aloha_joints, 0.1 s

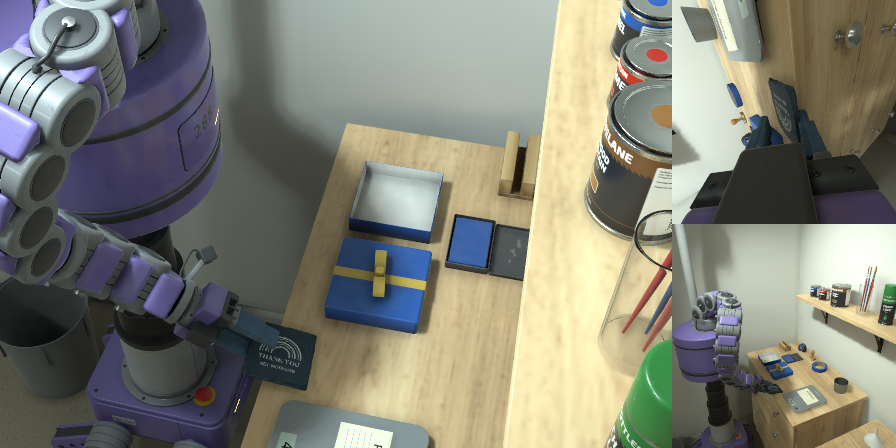R joints 60 34 23 29 -88 -19 47, 299 -206 34, 81 7 -58, -57 -6 -82, 40. Torso joints 369. Camera 604 -936 1212, -16 63 -76, 97 25 0
[1.044, 0.596, 0.402, 0.504, -1.542, -0.338, 0.816, 0.43, 0.369]

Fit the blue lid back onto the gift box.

[1.071, 0.577, 0.422, 0.521, -1.561, -0.315, 0.776, 0.43, 0.369]
